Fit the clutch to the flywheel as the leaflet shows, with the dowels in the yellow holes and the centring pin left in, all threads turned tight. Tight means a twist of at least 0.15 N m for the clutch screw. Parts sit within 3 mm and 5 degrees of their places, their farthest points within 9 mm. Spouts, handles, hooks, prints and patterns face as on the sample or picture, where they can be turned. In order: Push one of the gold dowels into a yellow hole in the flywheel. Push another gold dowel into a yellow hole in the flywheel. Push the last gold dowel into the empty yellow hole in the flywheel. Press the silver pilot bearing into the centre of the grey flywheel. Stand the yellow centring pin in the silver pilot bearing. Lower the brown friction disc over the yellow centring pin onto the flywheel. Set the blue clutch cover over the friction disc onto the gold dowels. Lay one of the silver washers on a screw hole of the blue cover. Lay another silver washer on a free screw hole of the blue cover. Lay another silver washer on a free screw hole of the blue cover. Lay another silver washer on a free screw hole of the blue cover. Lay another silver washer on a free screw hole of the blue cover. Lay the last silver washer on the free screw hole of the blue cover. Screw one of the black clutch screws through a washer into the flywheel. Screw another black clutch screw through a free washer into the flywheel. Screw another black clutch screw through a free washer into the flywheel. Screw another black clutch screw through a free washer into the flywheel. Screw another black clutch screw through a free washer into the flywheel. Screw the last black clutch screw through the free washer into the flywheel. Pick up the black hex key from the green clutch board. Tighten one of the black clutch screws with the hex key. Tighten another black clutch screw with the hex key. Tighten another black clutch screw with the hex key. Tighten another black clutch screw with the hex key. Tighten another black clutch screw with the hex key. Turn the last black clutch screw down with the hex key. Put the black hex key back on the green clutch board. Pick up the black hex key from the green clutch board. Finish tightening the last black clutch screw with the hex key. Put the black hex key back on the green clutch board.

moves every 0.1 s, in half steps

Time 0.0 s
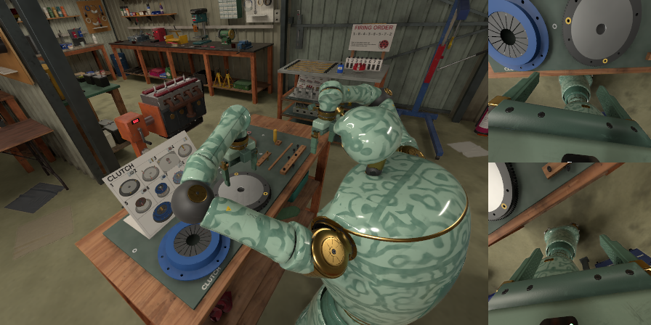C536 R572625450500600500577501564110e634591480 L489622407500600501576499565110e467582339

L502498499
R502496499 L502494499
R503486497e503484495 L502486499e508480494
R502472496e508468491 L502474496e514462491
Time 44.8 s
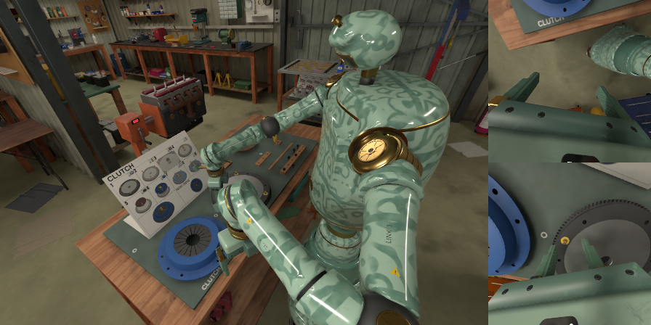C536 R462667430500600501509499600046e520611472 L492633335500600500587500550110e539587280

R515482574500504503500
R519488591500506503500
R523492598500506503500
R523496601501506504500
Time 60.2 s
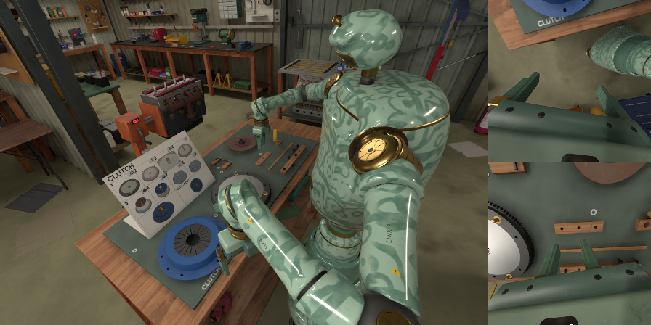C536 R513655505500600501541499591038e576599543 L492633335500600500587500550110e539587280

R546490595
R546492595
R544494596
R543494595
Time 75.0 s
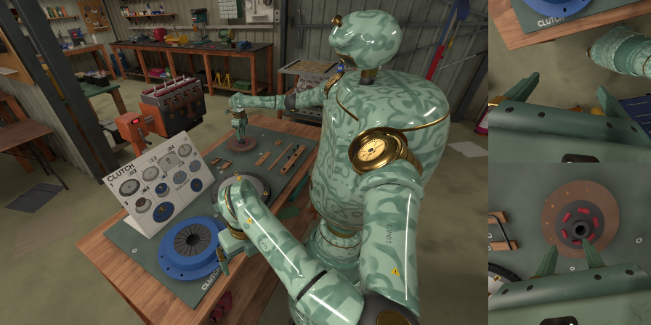C536 R486661545501600501542499591047e556609532 L492633335500600500587500550110e539587280

R500514552
R499508530
R499502511
hold
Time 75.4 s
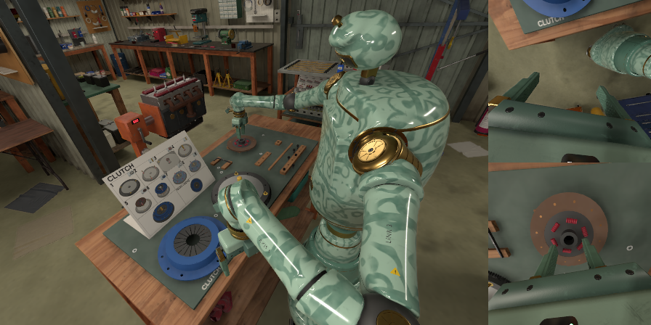C536 R486663551501600501541499591047e555609531 L492633335500600500587500550110e539587280

hold
hold
R500518497
R500538497
R499542498
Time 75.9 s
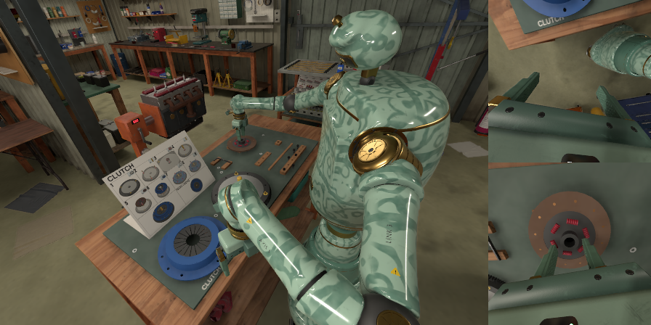C536 R486667550501600501541499591047e555610530 L492633335500600500587500550110e539587280

R500534500
R500524500
R500514500
R500506500
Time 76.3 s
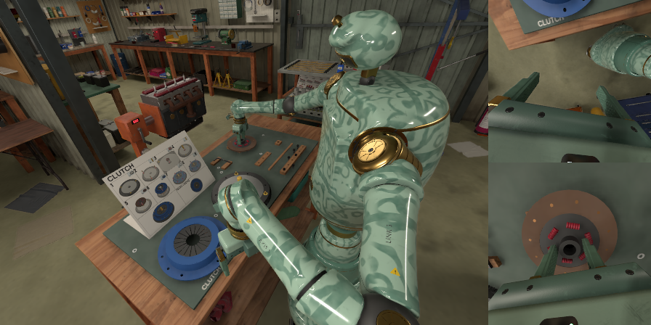C536 R485673550500600501541499591047e554612529 L492633335500600500587500550110e539587280

hold
hold
R502502499500500500460
R502502499500500500460
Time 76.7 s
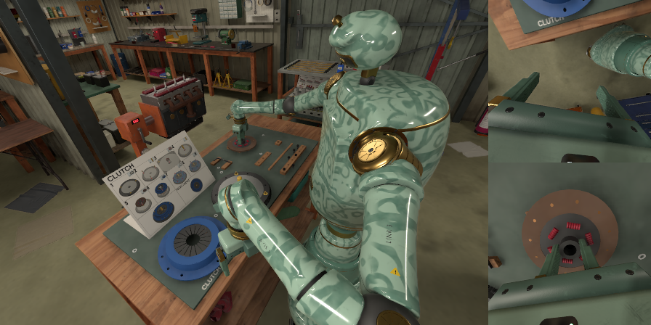C536 R486673551500600501541499591035e554612529 L492633335500600500587500550110e539587280

R501502502500500500464
hold
hold
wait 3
R501484492
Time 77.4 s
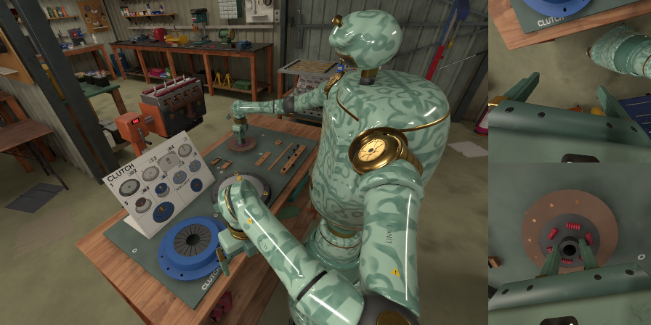C536 R486673551500600501541499591035e554612529 L492633335500600500587500550110e539587280

R502466480
R498452454
R499446425
R501450408
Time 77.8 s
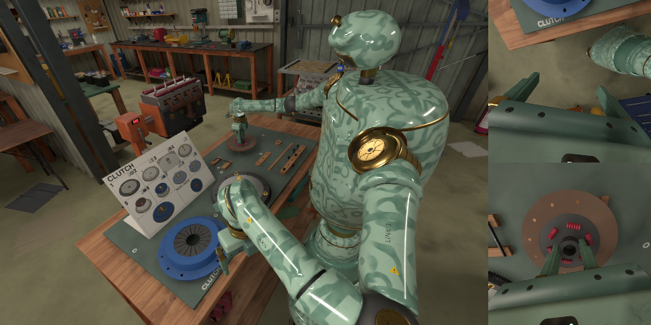C536 R485666541500600501542499591035e557612531 L492633335500600500587500550110e539587280

R500456403
R499460399
R497462398
R497464398e477504485
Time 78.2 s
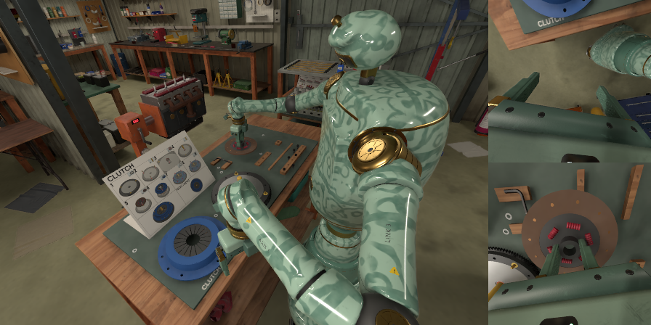C536 R485659519501600501542498591035e555611530 L492633335500600500587500550110e539587280

R499466396
R499468396
R499470396
R499472393
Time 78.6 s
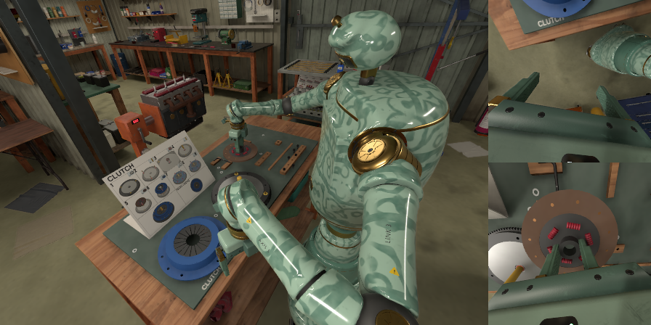C536 R485654497500600501542499591035e548611526 L492633335500600500587500550110e538588280

R500474395e456498464
R500474398
R500474395
R500480395
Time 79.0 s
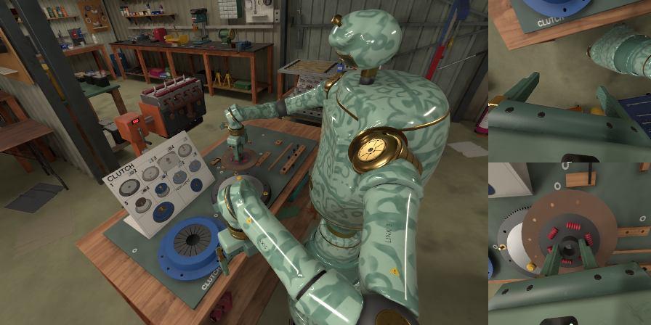C536 R484650474500600501542499591035e538610517 L492633335500600500587500550110e539587280

R502486397e454500445
R501490402
R501492411
R499492430
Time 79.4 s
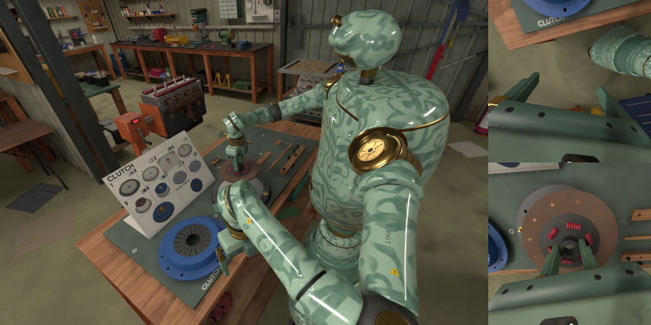C536 R484649455500600501542499591035e529610505 L492633335500600500587500550110e539587280

R501494455
R502492477
hold
hold
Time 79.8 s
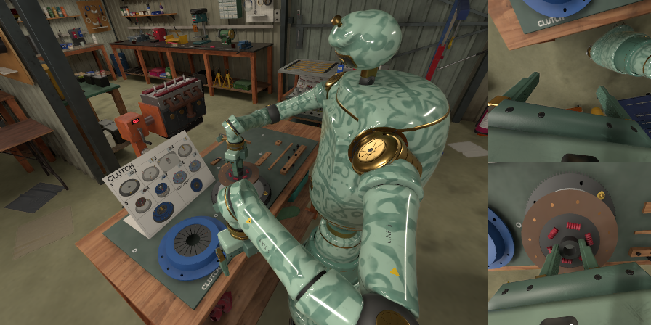C536 R484649446500600501542499591035e526609501 L492633335500600500587500550110e539587280

hold
R501504502
R501512502e508518494
R503510500e508516494
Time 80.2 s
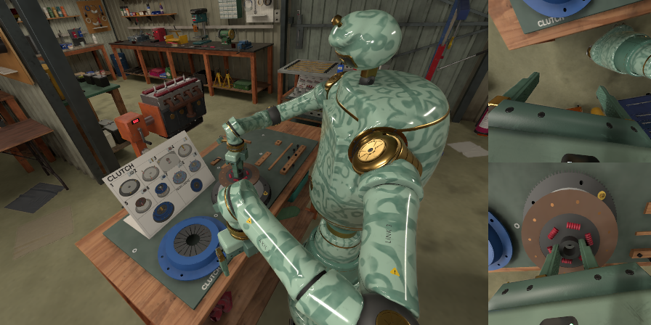C536 R484651446500600501542499591035e527611500 L492633335500600500587500550110e539587280

R502504499e503508497
R502506499e503506497
R502512499e505510496
R502518499e507514496
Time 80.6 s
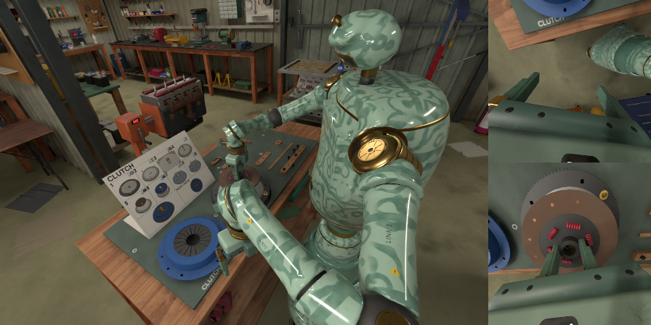C536 R484655446500600501542499591035e528614499 L492633335500600500587500550110e539587280

R503522500e509516495
R501530502e512520493
R501538502e514524491
R503542500e515526490
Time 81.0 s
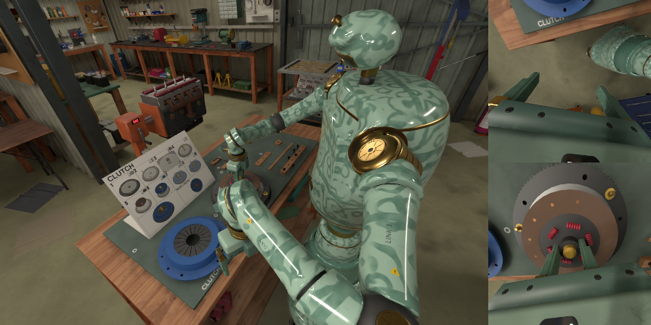C536 R484663446500600501542499591035e531619498 L492633335500600500587500550110e539587280

R502538499e514522491
R502528499
R501516502
R501508502
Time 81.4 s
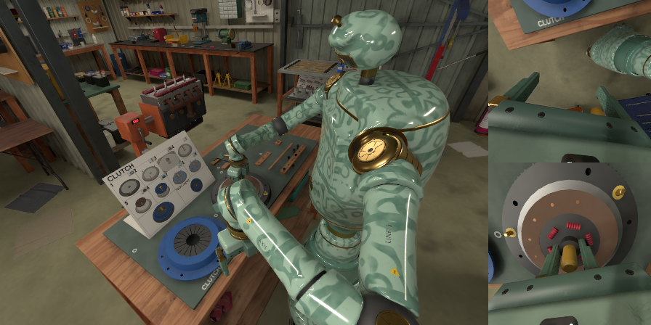C536 R484670446500600501542499591035e534623496 L492633335500600500587500550110e539587280

R502504499
hold
hold
R500500500500500500512
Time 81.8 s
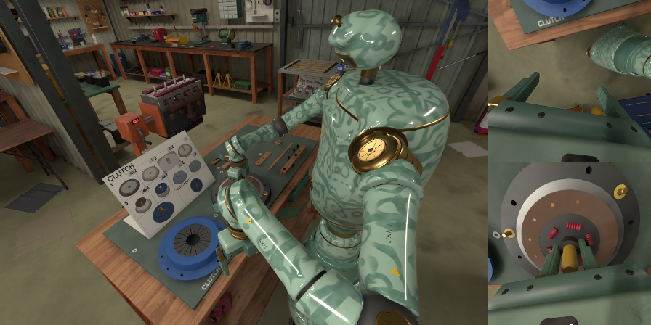C536 R484671446500600501542499591037e534624496 L492633335500600500587500550110e539587280

hold
hold
hold
R501494502
R501480502
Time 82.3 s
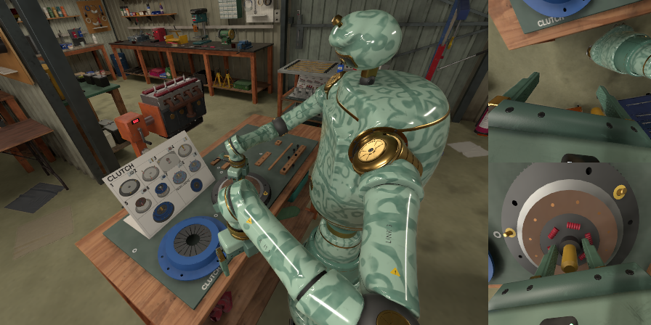C536 R484670446500600501541499591047e534624496 L492633335500600500587500550110e539587280

R502460499
R502440499
R501430502
R501432502
